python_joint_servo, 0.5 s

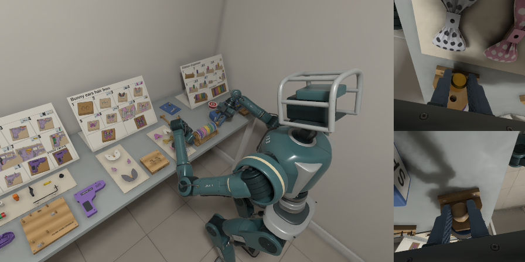R joints 42 31 -26 86 -103 97 120, 512 -169 51, 1 59 -81, -100 0 -1, 25. L joints 44 18 -32 85 -115 96 129, 516 70 35, 0 -53 -85, 100 0 0, 24. Torso joints 325. Base. Camera -55 721 894, 47 -58 -67, -70 -70 11
right.servo_j([0.737, 0.543, -0.446, 1.509, -1.794, 1.691, 2.098])
right.gripper.move(0.025)
left.servo_j([0.776, 0.312, -0.551, 1.485, -2.013, 1.680, 2.249])
left.gripper.move(0.024)
torso.move(0.325)
base.move(0.000, 0.000, 0.000)

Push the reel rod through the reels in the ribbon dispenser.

right.servo_j([0.744, 0.528, -0.458, 1.506, -1.798, 1.691, 2.109])
right.gripper.move(0.017)
left.servo_j([0.776, 0.312, -0.550, 1.486, -2.012, 1.680, 2.250])
left.gripper.move(0.019)
